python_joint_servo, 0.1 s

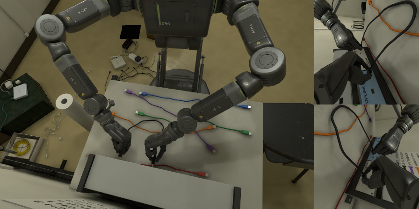R joints 106 40 -130 92 41 -3 0, 620 -159 854, 71 -5 -70, 6 100 0, 3, tips 15 34 124, 16 59 125, 7 45 63, -10 43 56, -22 41 51. L joints 98 20 -118 82 53 -12 -10, 629 -19 855, 71 -4 -70, 6 100 0, 3, tips 15 -34 124, 16 -58 125, 7 -45 63, -10 -43 56, -22 -42 51. Torso joints 249. Camera 756 89 1653, -41 -15 -90, -17 98 -9
right.servo_j([1.845, 0.705, -2.270, 1.602, 0.709, -0.049, 0.005])
right.gripper.move(0.003)
right.move_thumb(0.015, 0.034, 0.124)
right.move_index(0.016, 0.059, 0.125)
right.move_middle(0.007, 0.045, 0.063)
right.move_ring(-0.010, 0.043, 0.056)
right.move_little(-0.022, 0.041, 0.051)
left.servo_j([1.702, 0.348, -2.053, 1.426, 0.922, -0.202, -0.182])
left.gripper.move(0.003)
left.move_thumb(0.015, -0.034, 0.124)
left.move_index(0.016, -0.058, 0.125)
left.move_middle(0.007, -0.045, 0.063)
left.move_ring(-0.010, -0.043, 0.056)
left.move_little(-0.022, -0.042, 0.051)
torso.move(0.249)

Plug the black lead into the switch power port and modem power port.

right.servo_j([1.831, 0.708, -2.257, 1.593, 0.701, -0.043, 0.000])
right.gripper.move(0.000)
right.move_thumb(0.016, 0.047, 0.120)
right.move_index(0.018, 0.047, 0.121)
right.move_ring(-0.010, 0.042, 0.056)
right.move_little(-0.021, 0.041, 0.051)
left.servo_j([1.693, 0.345, -2.048, 1.414, 0.913, -0.197, -0.187])
left.gripper.move(0.000)
left.move_thumb(0.016, -0.047, 0.119)
left.move_index(0.018, -0.045, 0.121)
left.move_middle(0.007, -0.044, 0.063)
left.move_little(-0.021, -0.042, 0.051)
